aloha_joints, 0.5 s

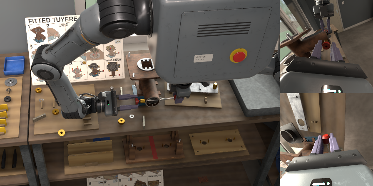R joints 13 26 -71 110 -34 -83 17, 263 -29 920, 29 -1 -96, -96 0 -29, 24. L joints 29 42 -112 63 41 66 -162, 265 148 915, -2 -100 0, -83 1 -56, 31. Torso joints 633. Base. Camera -872 362 2075, 71 -15 -69, -17 -99 4
[0.508, 0.728, -1.957, 1.099, 0.713, 1.150, -2.821, 0.33, 0.224, 0.447, -1.243, 1.914, -0.587, -1.453, 0.291, 0.26, 0.633, 0.000, 0.000, 0.000]

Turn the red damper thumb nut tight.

[0.502, 0.732, -1.940, 1.101, 0.685, 1.157, -2.690, 0.33, 0.226, 0.446, -1.247, 1.914, -0.585, -1.445, 0.292, 0.01, 0.634, 0.000, 0.000, 0.000]
